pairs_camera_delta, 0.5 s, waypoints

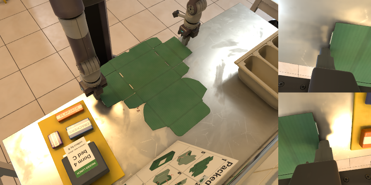R -183 14 846, -6 49 87, -79 51 -34, 0. L 236 -259 1012, -2 46 89, -80 53 -29, 0. Base. Camera 776, 4 -48 -88

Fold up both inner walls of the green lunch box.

R: position x=+4 y=-13 z=-12 rotation rx=+0.4 ry=+0.5 rz=-0.2 | L: position x=-5 y=-6 z=-17 rotation rx=-0.3 ry=-0.4 rz=+0.4 grip=+1 | base forward=+0 left=+0 turn_left=+0.0
